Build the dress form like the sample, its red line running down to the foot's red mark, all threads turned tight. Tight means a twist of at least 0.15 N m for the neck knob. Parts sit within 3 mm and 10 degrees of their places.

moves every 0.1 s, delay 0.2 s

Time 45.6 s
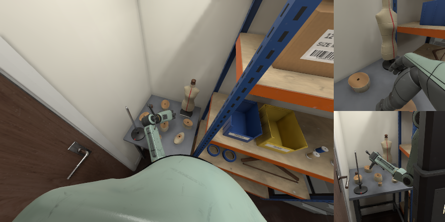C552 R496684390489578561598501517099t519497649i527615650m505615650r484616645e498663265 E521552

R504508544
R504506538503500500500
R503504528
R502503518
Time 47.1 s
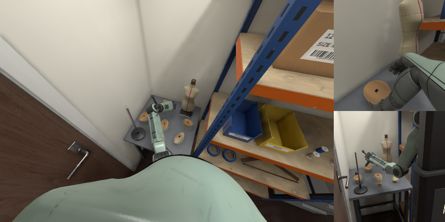C552 R499689418489575566599500517099t519497649i527615650m505615650r484616645e495655288 E521552

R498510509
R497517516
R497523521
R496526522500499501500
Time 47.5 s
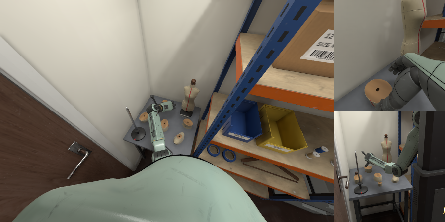C552 R498692420489574566599500517099t519497649i527615650m505615650r484616645e494654290 E521552

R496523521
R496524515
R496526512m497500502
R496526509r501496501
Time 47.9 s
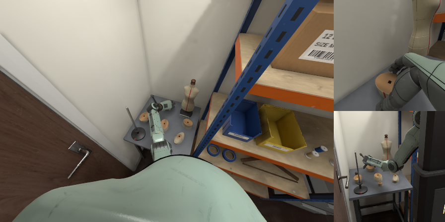C552 R497699431491574567599497517099t519497649i527615650m510616648r483618645e492649301 E521552

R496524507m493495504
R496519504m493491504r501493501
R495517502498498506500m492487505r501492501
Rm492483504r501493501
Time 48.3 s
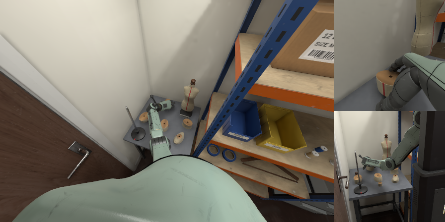C552 R497702433493574567599495516104t519497649i527615650m511626647r484620645e490645306 E521552

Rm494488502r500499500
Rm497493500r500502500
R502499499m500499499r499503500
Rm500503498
